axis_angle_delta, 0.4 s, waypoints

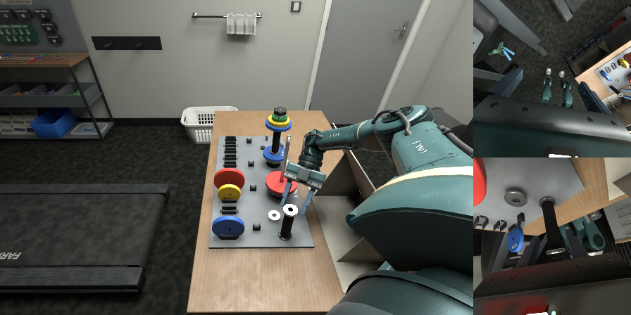R 358 -447 116, -30 68 -67, -91 -40 0, 52. L 547 180 496, 0 0 -100, 0 -100 0, 110. Base. Head -36 39. Camera 98 -51 658, 63 -46 -63, -59 -81 0

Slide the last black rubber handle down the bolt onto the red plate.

right position: -1.4 3.1 -3.0; rotation: -0.80 0.49 -0.35 0.2
left position: 0.0 0.0 0.0
base: 0.0 0.0 0.0
